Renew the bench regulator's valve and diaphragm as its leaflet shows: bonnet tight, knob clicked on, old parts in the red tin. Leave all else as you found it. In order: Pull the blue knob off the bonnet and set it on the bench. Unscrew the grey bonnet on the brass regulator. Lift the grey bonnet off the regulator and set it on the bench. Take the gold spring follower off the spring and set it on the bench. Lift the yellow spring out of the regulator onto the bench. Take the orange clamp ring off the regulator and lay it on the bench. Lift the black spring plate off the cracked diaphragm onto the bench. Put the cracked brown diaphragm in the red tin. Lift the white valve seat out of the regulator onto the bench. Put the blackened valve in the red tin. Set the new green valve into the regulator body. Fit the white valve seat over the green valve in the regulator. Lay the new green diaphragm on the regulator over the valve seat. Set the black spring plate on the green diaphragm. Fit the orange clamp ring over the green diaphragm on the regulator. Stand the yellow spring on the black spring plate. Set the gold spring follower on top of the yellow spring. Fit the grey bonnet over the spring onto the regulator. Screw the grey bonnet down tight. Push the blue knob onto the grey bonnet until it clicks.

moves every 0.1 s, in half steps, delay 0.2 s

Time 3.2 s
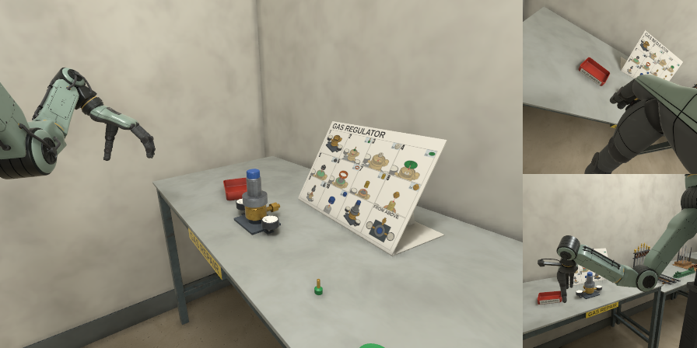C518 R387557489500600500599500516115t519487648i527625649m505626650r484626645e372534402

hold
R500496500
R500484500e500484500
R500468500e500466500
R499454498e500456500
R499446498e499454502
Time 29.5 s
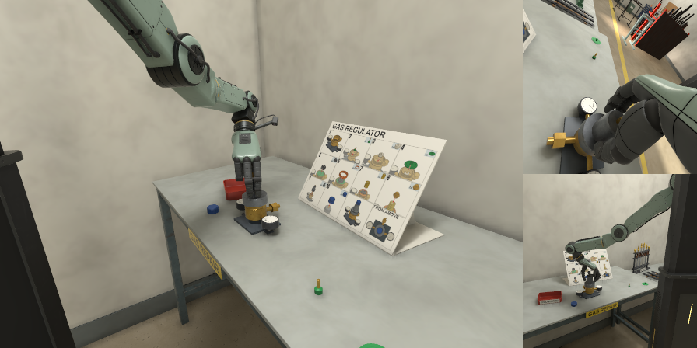C518 R488581459500600500500500400051t520521649i531592650m508591650r486548579e454494415

Rt500496500i500494500m500495500
Rt500505499i499497499m500497499
Rt501516497i498494498m500494497r500500497
Rt502527494i498490497m500490496
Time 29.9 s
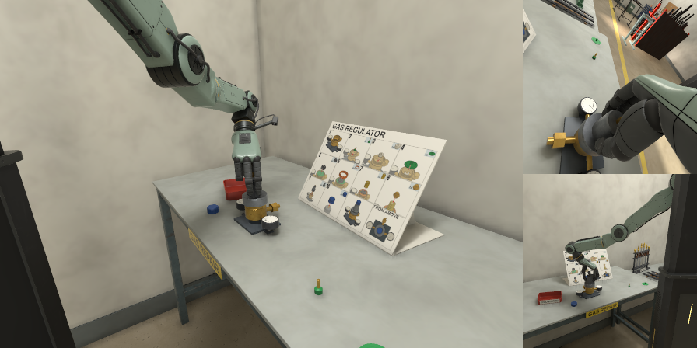C518 R488581459500600500500500400038t520525649i531582651m508582651r486548579e454494415

R500500500500492500500i499489497m499489496r500500496
R500498500500482500500t503527493i499486496m499487495r500500497
R499500498500468500500r500500497
R499500498500454500500r500501497
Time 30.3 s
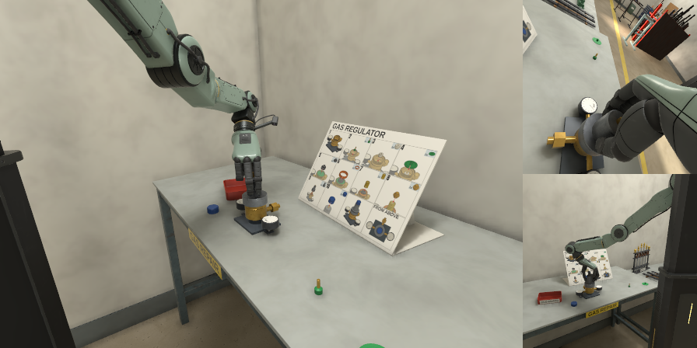C518 R488581460500600500502500400036t520527649i531581650m508581650r486549576e454494415

R500500500500440500500t501526493r500501497
R500500500500428500500
R500500500500420500500r500501497
R500500500501418498500
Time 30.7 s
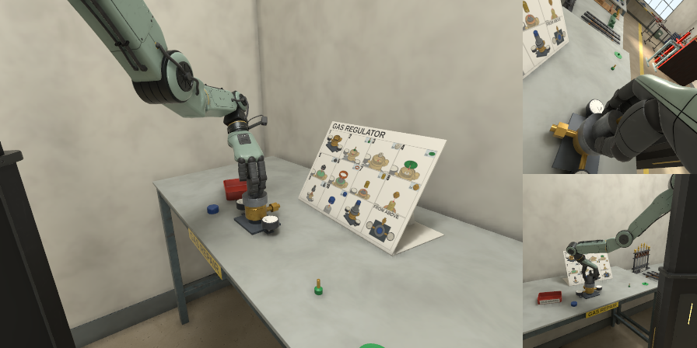C518 R488581460499600500535500406035t521527649i531581650m507581650r486549572e447503407

R499500498501418498500
R500500500502418499500t500526493r500501498
R502500499500418500500
R499500498502416499500
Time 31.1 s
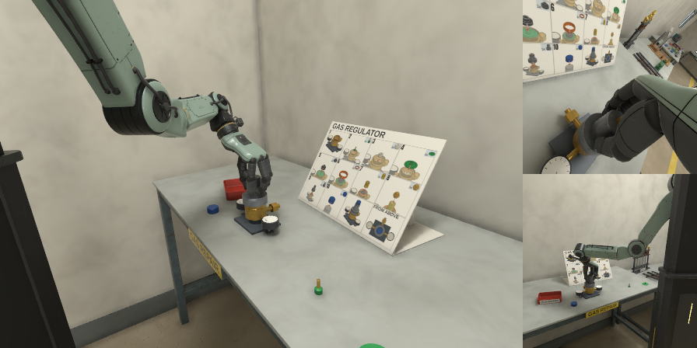C518 R488581460500600500583500444035t521527649i532581650m507581650r486550569e439515390

R499500498502418499500
R499500498502422499500
R499500498502428499500
R499500498502432499500
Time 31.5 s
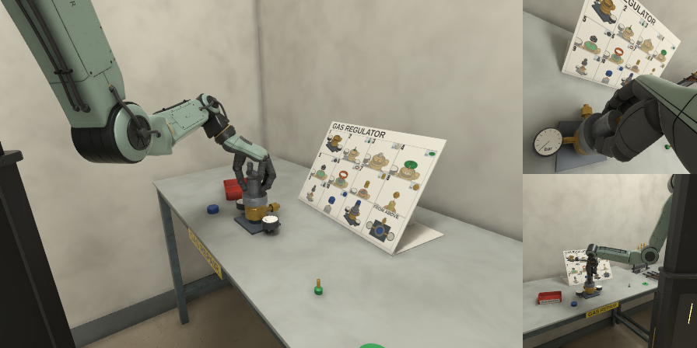C518 R489581460500600499600500503035t521527649i532581650m507581650r486551568e435523372

R499500498502436499500
R499500498502440501500
R501498498502444501500
R501498498501446502500
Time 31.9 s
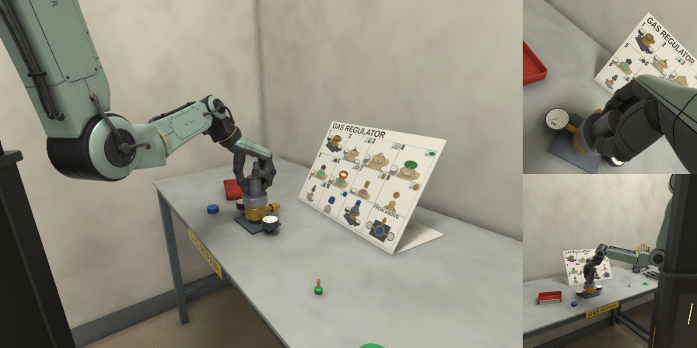C518 R489581460501600499585500553035t521527649i532581650m507581650r486551568e433525360

R500498500501448502500
R499498498502448501500t498526493
R499498498502448501500
R502498499501448502500
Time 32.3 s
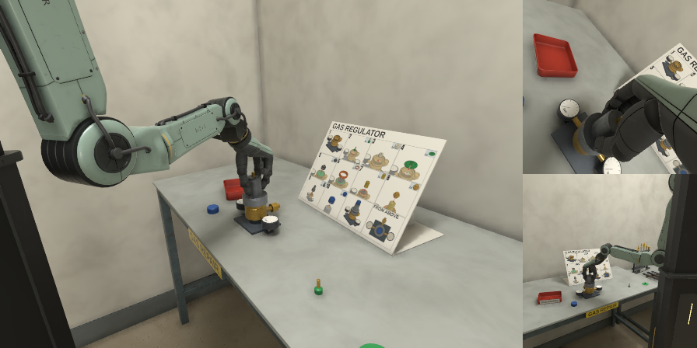C518 R488581460501600499556500583035t521527649i532581650m507581650r486551568e434526357

R502498499501446502500
R501498498501442502500
R502498499501438502500
R502498499501434502500
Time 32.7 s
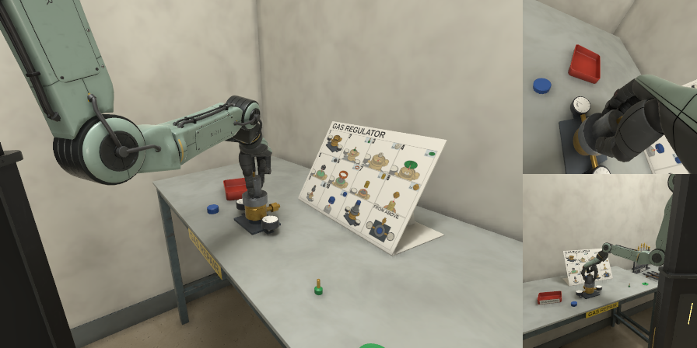C518 R488581460501600500519500598035t520527648i532581650m507582650r486551568e437525359

R502498499499430502500
R502498499499426502500
R502498499499420502500
R502498499499416502500
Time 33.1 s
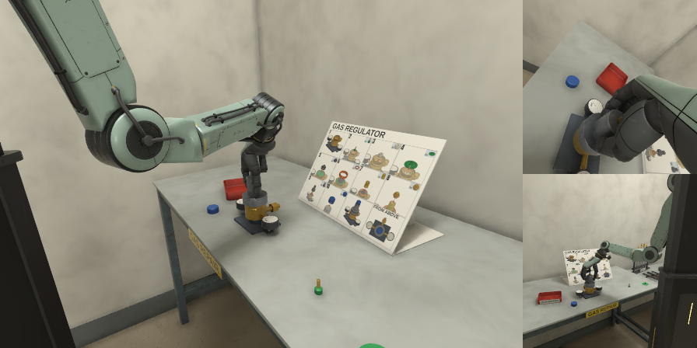C518 R488581460501600500469500595035t519528648i532581650m507582650r486551568e446522367

R502498499499414502500
R502498499499414502500
R502498499498416501500
R500498500498418501500
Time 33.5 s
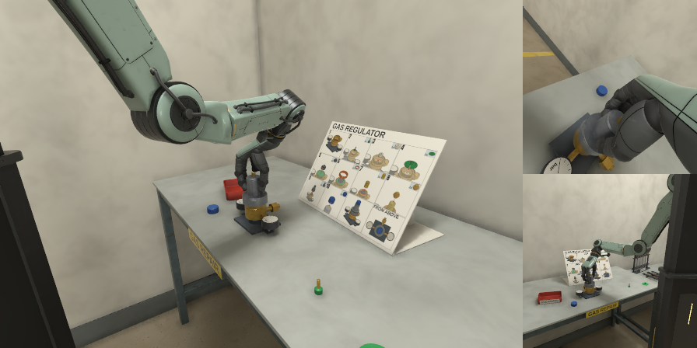C518 R488581460501600501419500559035t519528648i532581650m507582650r486551568e459514381

R500498500498420501500t501525493i497486496
R500498500498422501500
R500496500498438501500
R500496500498470501500
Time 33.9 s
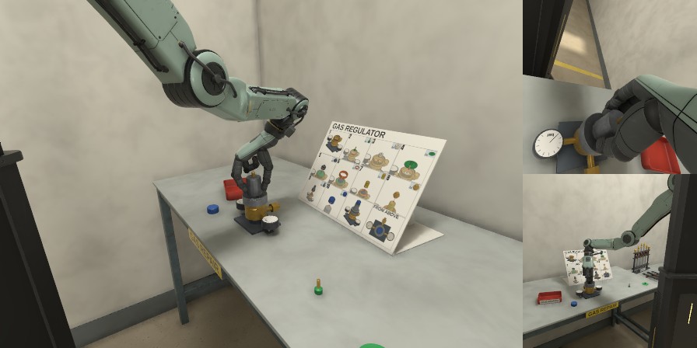C518 R488581460501600501400501500035t519527648i531581650m507582650r486551568e468501398

hold
R500496500498500501500
hold
hold
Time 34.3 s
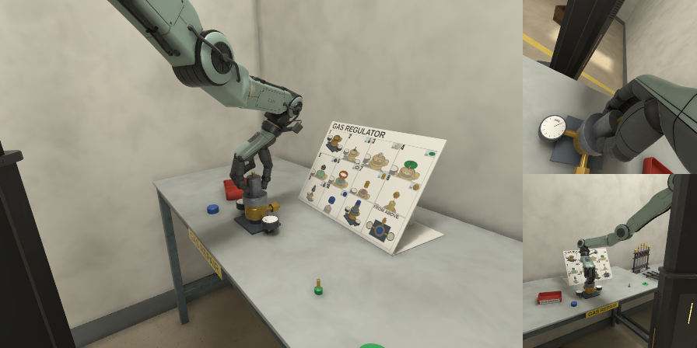C518 R488580460500600501404500472035t519527648i531581650m507582650r486551568e470494406

R500498500t501514497i499492498m501492498
Rt500501500i500499500m500499500
Rt500499500i500501500m500501500
R500498500500502500500
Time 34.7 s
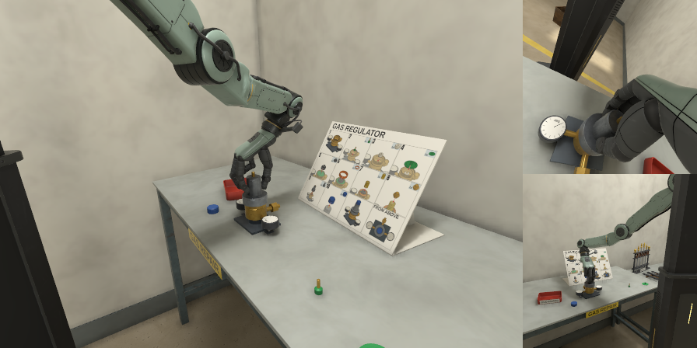C518 R488580460500600500404500472035t519527648i531581650m507582650r486551568e470493407

R500498500500510500500t500500499i500501500m500501500
R500500500500522500500
R500500500500538500500t500496500i500504500m500504500
R499500498500554500500t500492500i499510499m500510499r500498505
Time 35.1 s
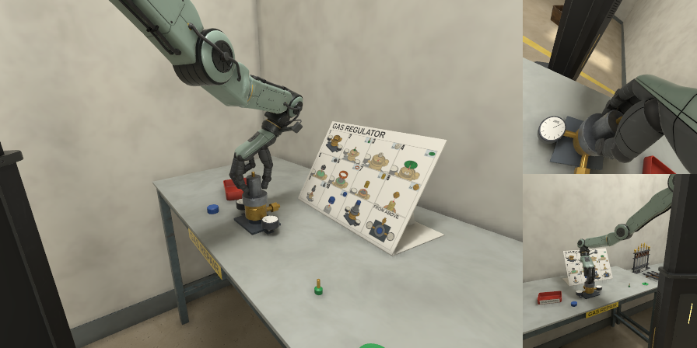C518 R488580460500600500403500475040t519525648i531583650m507584650r486551568e470494406

R501502498502568499500t500492500i499511499m500510499r500497508
R500502500502576499500t500496501i500506500r500497508
R500500500500582500500t500500501m501502500r500499506
R500500500500584500500r500500504
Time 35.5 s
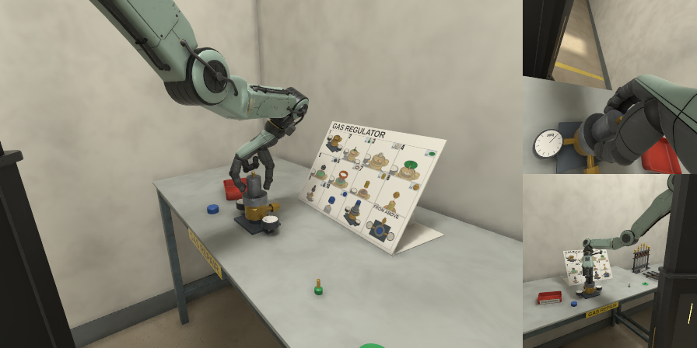C518 R488580460500600500401500514055t519518648i530592650m507592650r486549572e467504395

R499502498502586499500
R499502498502586499500
R501502498502582499500r500500501
R502500499502578499500
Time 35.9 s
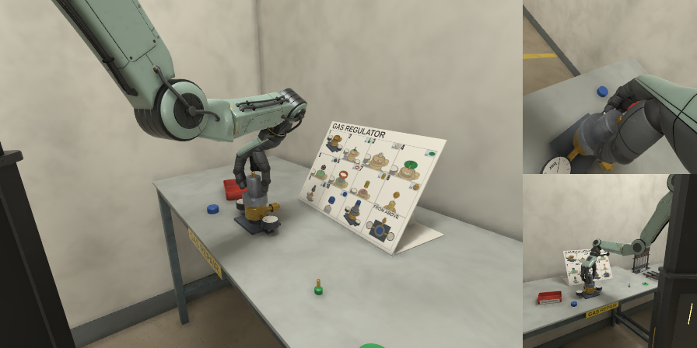C518 R488580460500600499429501570057t519518649i531594650m508594649r486548579e457516378

R500500500502574499500
R500502500499570498500
R500502500499564498500
R500502500501560498500
